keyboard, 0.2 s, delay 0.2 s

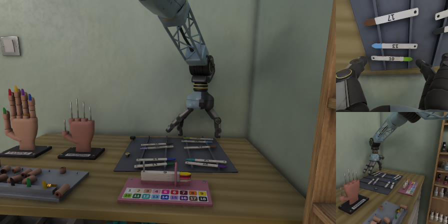R 131 239 830, -2 100 0, -99 -1 15, 133, tips 0 -79 176, 30 125 157, 0 77 178, -30 124 157. Base. Camera 284, 0 18 98, 100 0 0

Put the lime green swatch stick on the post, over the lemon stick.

> f4
